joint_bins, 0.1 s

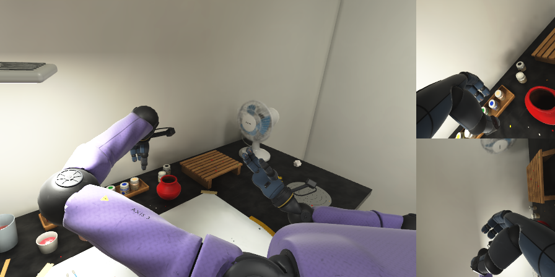R joints 86 0 -88 90 103 39 90, 526 201 993, -19 59 78, 88 45 -13, 48, tips 17 8 105, 26 72 107, 7 72 107. L joints -26 107 54 91 73 -75 53, 608 548 912, -1 1 -100, -81 -59 0, 43, tips 17 -11 106, 26 -70 106, 7 -70 106. Torso joints 129. Camera -95 322 1307, 92 2 -39, 4 -100 6

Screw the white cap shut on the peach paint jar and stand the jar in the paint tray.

done
